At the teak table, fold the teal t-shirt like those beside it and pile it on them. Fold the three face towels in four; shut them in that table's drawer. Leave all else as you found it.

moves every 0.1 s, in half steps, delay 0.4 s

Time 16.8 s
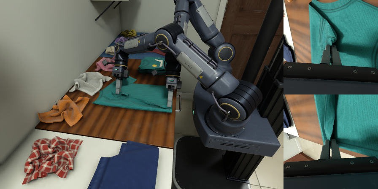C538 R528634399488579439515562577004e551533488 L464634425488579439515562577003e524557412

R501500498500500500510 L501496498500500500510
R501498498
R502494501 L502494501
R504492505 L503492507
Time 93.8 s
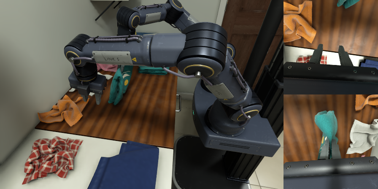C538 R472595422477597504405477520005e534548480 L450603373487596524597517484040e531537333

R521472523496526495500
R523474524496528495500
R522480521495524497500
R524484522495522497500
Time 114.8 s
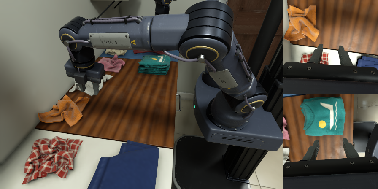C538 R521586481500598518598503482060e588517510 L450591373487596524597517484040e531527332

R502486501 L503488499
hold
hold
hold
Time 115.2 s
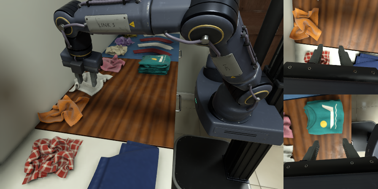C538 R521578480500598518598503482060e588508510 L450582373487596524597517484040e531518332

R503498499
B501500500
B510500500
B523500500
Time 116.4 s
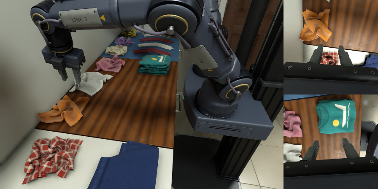C538 R505577484500598518598503482060e573506514 L434581376488596524597516484040e516515335

hold
hold
R497498501500492500500 L503498502
R492500502500484500500 L502500504
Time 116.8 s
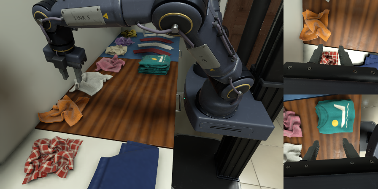C538 R507576483500598518598504482060e573506514 L436580375487596524597517484040e517515335

R489500502498480499500 L501502506499502502500
R489500502498480499497 L504500505497502501500
R486500503500478500500 L504500505
R486500503500476500500 L503500507
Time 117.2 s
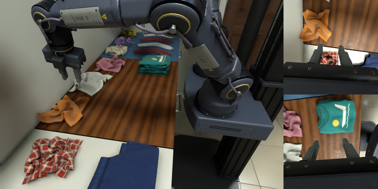C538 R507576483499598518599503484060e573506514 L436580376487596524597517484040e517515335

R487500501499476497500e481516514 L505502508499502502500
R486502500499476497500e480518516 L505502508
R484502502500474500500e481516514 L503502509499502502500
R482502503500474500497 L503504509497502501500
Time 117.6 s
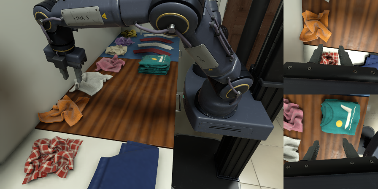C538 R503577484497599517600503500057e571508516 L436581377487597523597517483040e516515335

R483504501498474499500 L503506509
R483504501498472499500 L504506512
R483504501498470499500 L504506512499502502500
R483504501501470498500 L504506512499502502497
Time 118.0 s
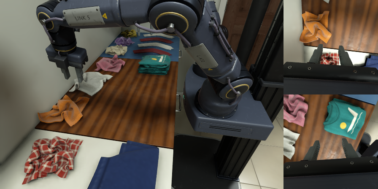C538 R500577484496599516598501519057e567511518 L436582379487597522597518481040e516515336

R481506500501470498500e478522512 L506508513497502501500
R480506501498470499496e479526515 L506508513497502501500
R480508501498470499500 L505508515499502502500
R481508500498468499495 L505508515499502502500
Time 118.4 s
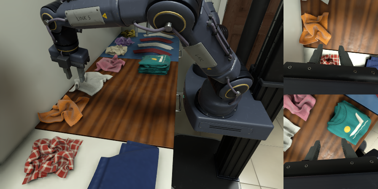C538 R495578485494599514592500540054e564514521 L437583381487597521596518480040e516515337

R479508499498468499500 L505510515497502501500
R478508500499466497500 L504510517497502501500
R478510500501466498500e473526509 L504510517
R477510499500468500500e475528510 L505510518499502502500
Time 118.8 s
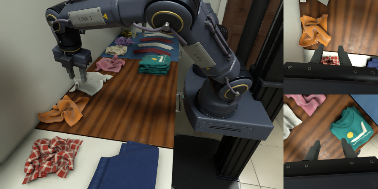C538 R491580485492599512580499560054e559519523 L437585384486597520596518478037e515515338

R478510498498466499500e476526508 L507510519
R478510498498466499496e475526505 L507510519497502501500
R477510499500466500500e476524504 L505512518497502501500
R477510499501466498500e476524501 L504514519497504501500
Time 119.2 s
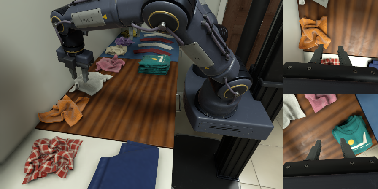C538 R485582485491599509562498579049e554524525 L438588388486597518596518477037e513515340

R476512496501464498500e473526502 L503514521497506501500
R474516495502462501500 L501514524498506499500
R474518493502464501500 L499514528498506499500
R472520492503462499497 L499516531497508498500
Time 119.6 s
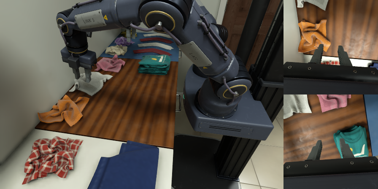C538 R480585485490599506539499592045e549529527 L439591392486598517595518475037e512516342

R470522490502464501500 L497516531497508498500
R470524490502464501500e470530495 L494518534498508499500
R472526489502464501500e468534494 L493520533497506501500
R471528486502462501500e468532491 L492520535497506501500
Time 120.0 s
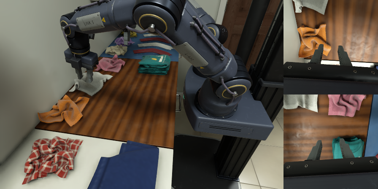C538 R474589484490599504512498599045e544534527 L439594398487598516594517470037e509518345

R470528488502464501500e469530489 L492520535498508499500
R471528486502466501500e472528489 L492520535498508499500
R474530485502464501497e472530489 L490522534498506499500
R475530487502464501500e473528487 L491522532498506499500
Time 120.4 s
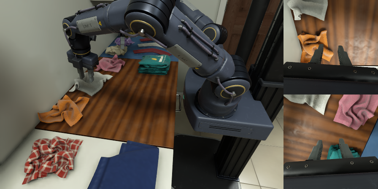C538 R467594481489599502484496599042e537541525 L437599405489598514592515464037e504521351

R475530487502466501500e474526485 L492522531497506501500
R475530487502466501500e474528485 L492524531497506501500
R477530488502468501500e477530488 L492524528498506499500
R480530487502468501500 L493524526498506499500
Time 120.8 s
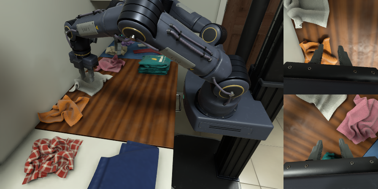C538 R460601479488599500457495590042e531547523 L434604413491599513590514459037e499526357

R483530489502468501500 L495524523497506501500
R486528489503470499497 L496522521497506501500
R486526489503472499500 L496522517498506499500
R488524490502474501500 L497524515
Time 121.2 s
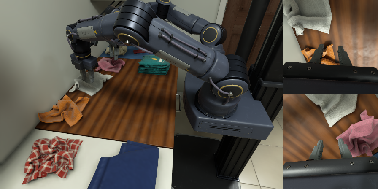C538 R454608476488599498435494576039e526553520 L432609420492599512588512455037e495532363

R491526492503480502500 L497524512500502500500
R491526492503484502500 L500524512
R492526490502486501500e486522489 L499524509
R494524491502486501500e488522490 L499524509
